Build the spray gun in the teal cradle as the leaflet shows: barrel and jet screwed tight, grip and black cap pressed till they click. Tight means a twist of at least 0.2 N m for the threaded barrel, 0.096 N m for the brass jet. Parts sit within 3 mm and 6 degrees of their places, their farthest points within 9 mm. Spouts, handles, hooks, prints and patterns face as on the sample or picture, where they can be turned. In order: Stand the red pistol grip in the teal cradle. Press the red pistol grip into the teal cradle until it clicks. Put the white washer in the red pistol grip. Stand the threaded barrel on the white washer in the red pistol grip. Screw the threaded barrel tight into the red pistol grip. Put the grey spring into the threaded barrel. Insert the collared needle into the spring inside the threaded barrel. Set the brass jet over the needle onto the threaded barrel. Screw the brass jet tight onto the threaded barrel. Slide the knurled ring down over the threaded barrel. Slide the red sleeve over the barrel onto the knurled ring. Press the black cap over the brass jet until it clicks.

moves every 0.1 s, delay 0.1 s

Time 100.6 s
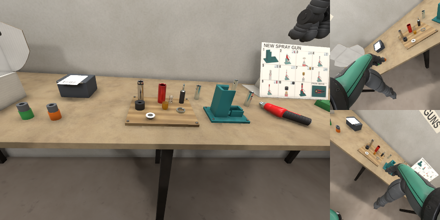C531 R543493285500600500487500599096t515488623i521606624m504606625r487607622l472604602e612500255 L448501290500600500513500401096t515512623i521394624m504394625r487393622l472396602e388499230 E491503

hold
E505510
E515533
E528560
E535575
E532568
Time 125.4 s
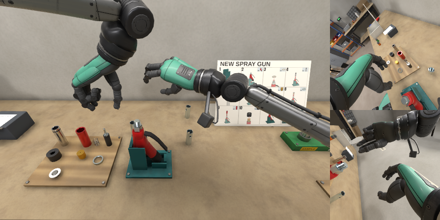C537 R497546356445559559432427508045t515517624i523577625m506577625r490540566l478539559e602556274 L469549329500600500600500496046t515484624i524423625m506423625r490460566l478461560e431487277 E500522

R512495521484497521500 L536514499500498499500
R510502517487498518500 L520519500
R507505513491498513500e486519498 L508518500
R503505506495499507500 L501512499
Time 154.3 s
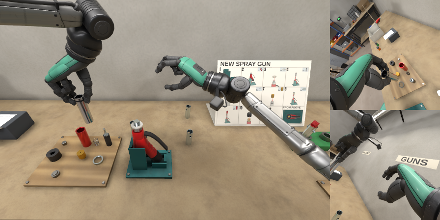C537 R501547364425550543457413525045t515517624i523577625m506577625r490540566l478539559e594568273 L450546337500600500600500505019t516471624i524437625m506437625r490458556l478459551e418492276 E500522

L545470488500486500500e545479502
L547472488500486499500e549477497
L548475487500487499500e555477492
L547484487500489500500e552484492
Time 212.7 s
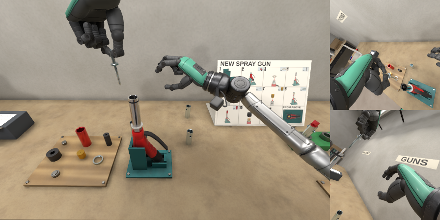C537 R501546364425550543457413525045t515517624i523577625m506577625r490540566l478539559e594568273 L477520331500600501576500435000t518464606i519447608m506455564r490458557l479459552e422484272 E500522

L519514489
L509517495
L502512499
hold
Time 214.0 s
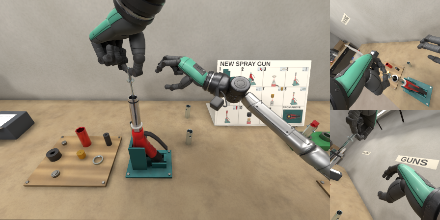C537 R501546364425550543457413525045t515517624i523577625m506577625r490540566l478539559e594568273 L482531328494600505576508435000t518464606i519447608m506455564r490458557l479459552e426486274 E500522

L499519500e498503502
L500515499
L501512499
L500511499
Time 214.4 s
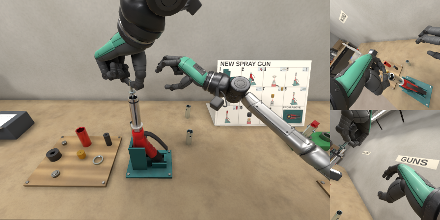C537 R501546364425550543457413525045t515517624i523577625m506577625r490540566l478539559e594568273 L482538328495600505576507435000t518464606i519447608m506455564r490458557l479459552e425487275 E500522

L500510500
L500509500
L500509500
L500509499
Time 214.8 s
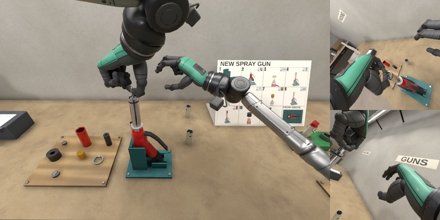C537 R501547364425550543457413525045t515517624i523577625m506577625r490540566l478539559e594568273 L482542328495600505576507435000t518464606i519447608m506455564r490458557l479459552e425488276 E500522

hold
hold
hold
hold
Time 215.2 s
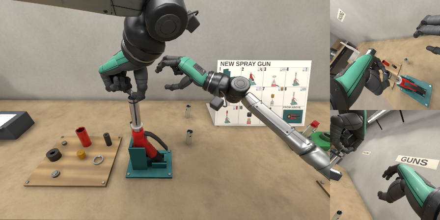C537 R501547364425550543457413525045t515517624i523577625m506577625r490540566l478539559e594568273 L482544328495600505576507435000t518464606i519447608m506455564r490458557l479459552e425489277 E500522

hold
hold
L500499500
hold
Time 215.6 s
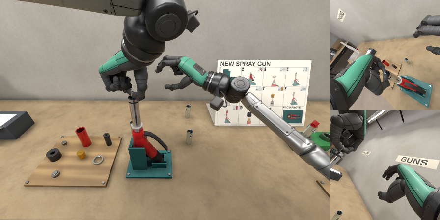C537 R501547364425550543457413525045t515517624i523577625m506577625r490540566l478539559e594568273 L482543328495600505576507435000t518464606i519447608m506455564r490458557l479459552e425489277 E500522

hold
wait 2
L500500499501500500500t500498499r500499500
Lt500499500i500501500r500499500
Lt500501500i500499500r500501500
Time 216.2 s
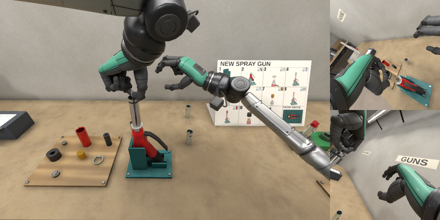C537 R501547364425550543457413525045t515517624i523577625m506577625r490540566l478539559e594568273 L482543328495600506576508435000t518465606i519447608m506455564r490458557l479459552e425489277 E500522

L500500500t500501500r500501500
Lt500502500i500498500
Lt500503500i500497499
Lt500506501i499493499m500500502r500500501l500500501
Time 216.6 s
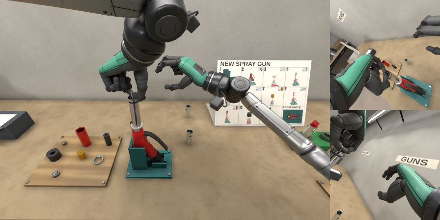C537 R501547364425550543457413525045t515517624i523577625m506577625r490540566l478539559e594568273 L482544328495600506576508435002t517467606i519445608m506455564r490459558l479459552e425489277 E500522

Lt500504500i499493500m500501505r500502503
Lt500501500m500500506r500501506l501503503
Lt500498500m500500506l501502505
Lm500500505
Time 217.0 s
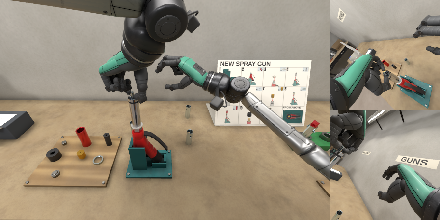C537 R501547364425550543457413525045t515517624i523577625m506577625r490540566l478539559e594568273 L482544328495600506576508435008t517470607i518438608m506456571r490460563l479461556e425489277 E500522

Lr500500502
Lr500500502l500500502
Lm500500501r500500502
hold
L500498500l500500501
L500490500
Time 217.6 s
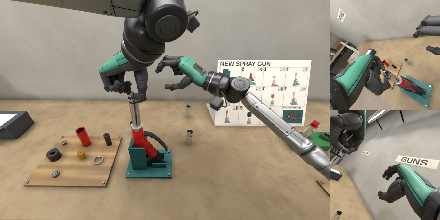C537 R501547364425550543457413525045t515517624i523577625m506577625r490540566l478539559e594568273 L482544328495600506576508435007t517469607i518438608m506456574r490460566l479461559e425489277 E500522

L500480499
L500476499
L500478499
L500487500
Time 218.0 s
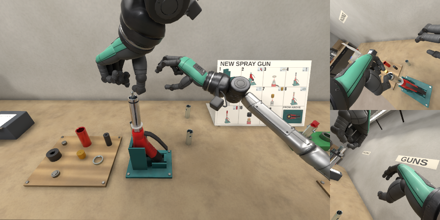C537 R501546364425550543457413525045t515517624i523577625m506577625r490540566l478539559e594568273 L482536328495600506576508435007t517469607i518438608m506456574r490460566l479461560e425487275 E500522

L500495500
hold
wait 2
Lt500503504i499495505m500500504
Lt500514514i499482515m499496522
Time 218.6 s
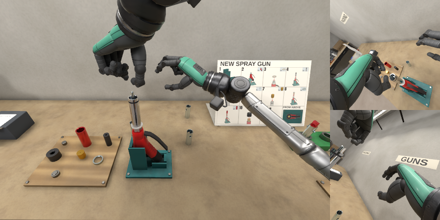C537 R501547364425550543457413525045t515517624i523577625m506577625r490540566l478539559e594568273 L482534328495600506576508435007t517469607i518438608m506456574r490460566l479461560e425487275 E500522

Lt501530518i501467517m498473544
Lt499535512i505464509m499448545
Lt499529504i505478502m499444529
Lt497516499i505489499m502463508
